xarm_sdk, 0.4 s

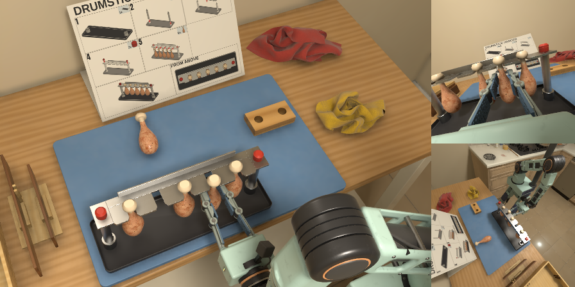R 373 325 125, 100 0 6, 0 -100 0, 27. Base. Camera -55 579 1037, 49 -28 -82, -42 -91 6
arm.set_servo_cartesian([373.1, 324.9, 125.3, 2.6, -86.5, 177.5])
arm.set_gripper_position(168)
base.move(0.0, 0.0, 0.0)

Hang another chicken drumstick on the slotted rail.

arm.set_servo_cartesian([385.1, 325.0, 121.7, 2.3, -86.5, 177.9])
arm.set_gripper_position(156)
